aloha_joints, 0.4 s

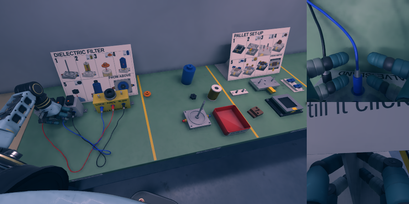R joints -51 11 65 123 150 46 18, 103 -747 309, 7 -100 -2, -85 -5 -52, 0, tips 19 -9 130, 19 4 130, -19 7 131, -19 -5 131. L joints -4 54 14 68 62 -90 -90, 344 572 38, -2 -18 -98, -44 89 -15, 22, tips 19 19 109, 19 -19 109, -19 -20 109, -19 20 109. Torso joints 850. Base. Camera 123 20 663, 59 17 -79, 28 -96 0
[-0.062, 0.934, 0.248, 1.192, 1.074, -1.579, -1.575, 0.20, 0.019, 0.019, 0.109, 0.019, -0.019, 0.109, -0.019, -0.020, 0.109, -0.019, 0.020, 0.109, -0.890, 0.189, 1.141, 2.154, 2.622, 0.811, 0.308, 0.00, 0.019, -0.009, 0.130, 0.019, 0.004, 0.130, -0.019, 0.007, 0.131, -0.019, -0.005, 0.131, 0.850, 0.000, 0.000, 0.000]

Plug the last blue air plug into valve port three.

[-0.083, 0.944, 0.270, 1.216, 1.083, -1.594, -1.566, 0.21, 0.019, 0.020, 0.109, 0.019, -0.019, 0.109, -0.019, -0.020, 0.109, -0.019, 0.020, 0.109, -0.885, 0.185, 1.142, 2.155, 2.614, 0.807, 0.316, 0.00, 0.019, 0.013, 0.117, 0.019, -0.023, 0.112, -0.019, -0.027, 0.106, -0.019, 0.023, 0.112, 0.850, 0.000, 0.000, 0.000]
